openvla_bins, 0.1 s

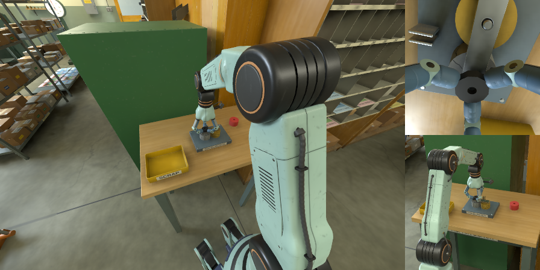R 13 -22 679, 0 72 69, 4 69 -72, 26, tips 0 -22 132, 18 11 132, -18 10 132. Camera 525, 0 -72 -70

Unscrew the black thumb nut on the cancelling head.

128 128 128 128 128 128 55 128 126 128 130 129 128 126 129 128
